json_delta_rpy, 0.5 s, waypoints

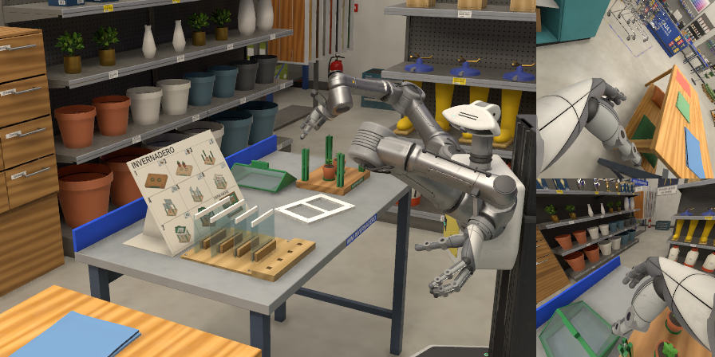R 583 -490 197, 62 -10 -78, -11 -99 4, 78, tips 11 2 134, 26 96 136, 6 96 135, -11 43 71. L 283 544 157, 93 3 -36, 19 -88 43, 104, tips 9 10 133, 25 -112 135, 6 -113 135, -11 -113 131. Base. Camera 545 2024 865, 6 -94 -32, -100 -7 -1

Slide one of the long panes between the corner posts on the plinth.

{"right": {"position": {"x": 38.1, "y": 119.2, "z": 4.9}, "rotation": {"roll": -1.2, "pitch": 2.0, "yaw": 13.6}, "grip": 0.40, "thumb": {"thumb_x": 3.2, "thumb_y": 18.4, "thumb_z": 0.1}, "index": {"index_x": 0.0, "index_y": -20.9, "index_z": 0.0}, "middle": {"middle_x": 0.5, "middle_y": -21.3, "middle_z": 0.1}, "ring": {"ring_x": 0.0, "ring_y": -0.2, "ring_z": -0.7}}, "left": {"position": {"x": 0.0, "y": 0.2, "z": -0.1}}, "base": {"forward": -0.1, "left": 0.1, "turn_left": 0.0}}
